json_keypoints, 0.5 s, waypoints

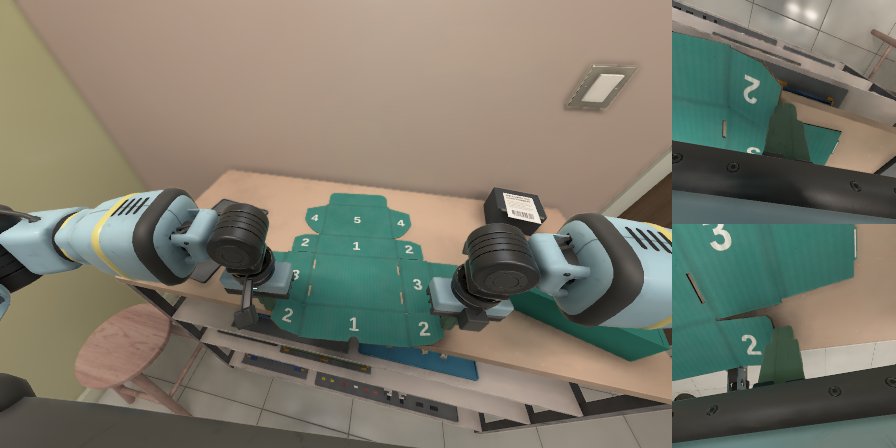R 389 -191 35, 0 -2 -100, -1 -100 2, 0. L 389 164 41, 1 0 -100, 0 100 0, 0. Base. Head 6 44. Camera 187 9 481, 71 7 -70, 10 -99 0
{"right": {"points": [388.0, -188.6, 154.7, 388.7, -180.7, 34.5, 388.4, -200.7, 34.8]}, "left": {"points": [387.7, 164.0, 161.0, 389.2, 174.5, 41.1, 389.1, 154.5, 41.0]}, "base": [0.0, 0.0, 0.000], "head": [0.100, 0.774]}

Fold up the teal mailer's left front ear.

{"right": {"points": [387.5, -185.7, 156.7, 388.2, -176.5, 36.6, 388.1, -196.9, 36.8]}, "left": {"points": [384.4, 93.9, 181.0, 386.3, 104.0, 61.0, 386.2, 83.6, 61.1]}, "base": [-0.1, -0.1, 0.000], "head": [0.100, 0.772]}
